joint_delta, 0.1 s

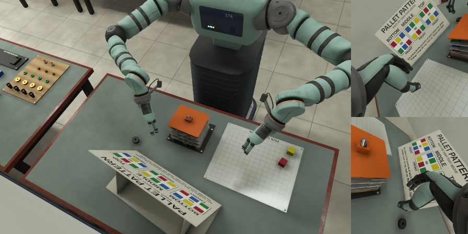R joints 75 50 -59 92 86 -67 38, 596 -96 123, 1 0 -100, 77 63 0, 45, tips 12 10 104, 18 68 105, 3 68 105. L joints 63 80 -48 102 103 -64 38, 558 281 175, -6 -14 -99, -94 35 1, 38, tips 13 -14 104, 18 -65 106, 4 -65 105. Torso joints 205. Base. Camera 1018 314 1008, -46 -32 -83, -44 89 -11

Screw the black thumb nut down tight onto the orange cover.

R477504517453563528343501t500500500i500500500m500500500 L500500500500500500500501t500500500 B500500500
